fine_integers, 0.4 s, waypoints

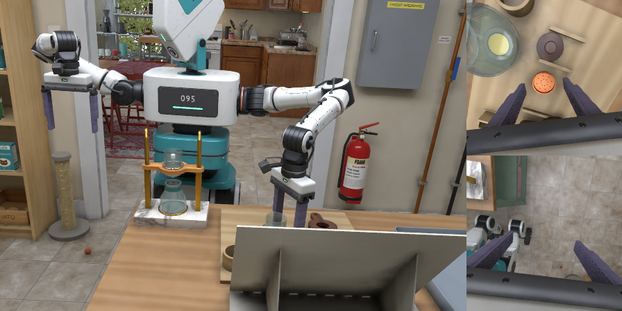R 279 -341 232, 0 0 -100, 0 -100 0, 128. L 499 333 55, 0 0 -100, -84 -54 0, 78. Base. Camera 1418 216 608, -93 -4 -36, -6 100 5
27943,-34050,23215,31410,-17,1,12800,49891,33303,5469,27555,-15025,-52,7781,0,0,0

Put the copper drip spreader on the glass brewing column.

27946,-34052,23213,31412,-16,1,12800,49887,33292,3285,27551,-15032,-34,7781,-6,2,1
